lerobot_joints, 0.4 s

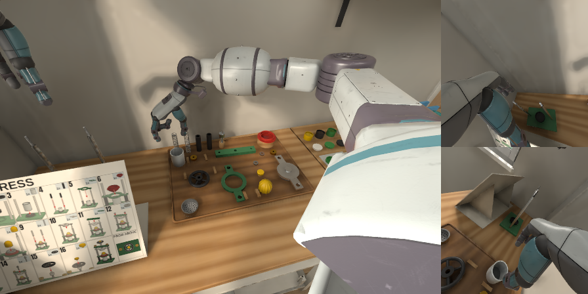R joints 99 72 -79 94 112 -58 -48, 702 -422 168, 0 1 -100, 50 87 1, 51, tips 22 9 153, 21 106 155, 8 54 93. L joints 123 15 -74 95 62 -99 73, 738 -132 456, 0 0 -100, -100 1 0, 119, tips 22 14 152, 30 -130 154, 6 -130 154. Torso joints 453. Base. Head -52 42. Camera 180 -67 637, 46 -59 -66, -79 -62 0
{"right_j1.pos": 98.5, "right_j2.pos": 72.5, "right_j3.pos": -78.6, "right_j4.pos": 93.7, "right_j5.pos": 111.5, "right_j6.pos": -57.8, "right_j7.pos": -48.1, "right_grip.pos": 43, "right_thumb_x.pos": 21.6, "right_thumb_y.pos": 9.3, "right_thumb_z.pos": 153.1, "right_index_x.pos": 21.4, "right_index_y.pos": 106.4, "right_index_z.pos": 154.7, "right_middle_x.pos": 8.4, "right_middle_y.pos": 54.3, "right_middle_z.pos": 92.8, "left_j1.pos": 122.8, "left_j2.pos": 15.0, "left_j3.pos": -73.8, "left_j4.pos": 95.5, "left_j5.pos": 61.6, "left_j6.pos": -99.1, "left_j7.pos": 73.4, "left_grip.pos": 100, "left_thumb_x.pos": 21.6, "left_thumb_y.pos": 13.6, "left_thumb_z.pos": 151.9, "left_index_x.pos": 29.9, "left_index_y.pos": -129.7, "left_index_z.pos": 153.6, "left_middle_x.pos": 5.8, "left_middle_y.pos": -130.2, "left_middle_z.pos": 154.5, "t1.pos": 453.1, "forward.pos": 0.0, "left.pos": 0.0, "turn_left.pos": 0.0, "pan.pos": -52.0, "tilt.pos": 41.6}

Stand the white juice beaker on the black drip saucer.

{"right_j1.pos": 94.6, "right_j2.pos": 71.9, "right_j3.pos": -80.6, "right_j4.pos": 91.6, "right_j5.pos": 112.4, "right_j6.pos": -53.2, "right_j7.pos": -52.5, "right_grip.pos": 43, "right_thumb_x.pos": 21.7, "right_thumb_y.pos": 8.8, "right_thumb_z.pos": 153.1, "right_index_x.pos": 21.4, "right_index_y.pos": 105.9, "right_index_z.pos": 154.7, "right_middle_x.pos": 8.5, "right_middle_y.pos": 54.4, "right_middle_z.pos": 92.2, "left_j1.pos": 122.7, "left_j2.pos": 15.0, "left_j3.pos": -73.9, "left_j4.pos": 95.5, "left_j5.pos": 61.6, "left_j6.pos": -99.1, "left_j7.pos": 73.4, "left_grip.pos": 100, "left_thumb_x.pos": 21.6, "left_thumb_y.pos": 13.6, "left_thumb_z.pos": 151.9, "left_index_x.pos": 29.9, "left_index_y.pos": -129.7, "left_index_z.pos": 153.6, "left_middle_x.pos": 5.8, "left_middle_y.pos": -130.2, "left_middle_z.pos": 154.5, "t1.pos": 454.0, "forward.pos": 0.0, "left.pos": 0.2, "turn_left.pos": 0.0, "pan.pos": -52.0, "tilt.pos": 41.6}
